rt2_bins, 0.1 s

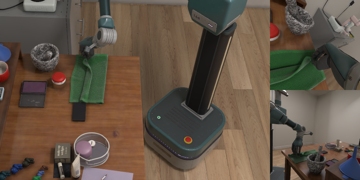R 452 -360 49, 1 0 -100, 3 -100 0, 0, tips 16 42 122, 22 58 125, 4 57 125, -12 52 121, -28 54 109. Camera 1429 729 1547, -51 -40 -76, -68 73 7

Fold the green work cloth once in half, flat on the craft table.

0 129 124 124 129 129 124 255 128 129 127 128 128 128 128 128 128 128 128 128 128 128 128
